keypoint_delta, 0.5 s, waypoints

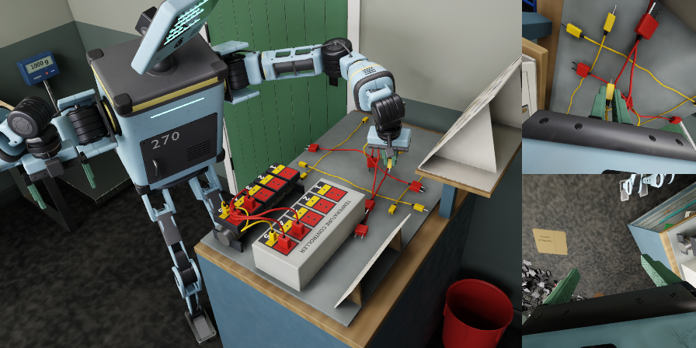R -536 626 822, 0 100 0, 85 0 52, 110. L 297 808 1076, 14 97 22, -91 4 40, 12. Base. Camera 936, -7 60 80, 99 11 0

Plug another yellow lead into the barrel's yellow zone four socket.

R500500500 L468437548497505463471507465 B500500500
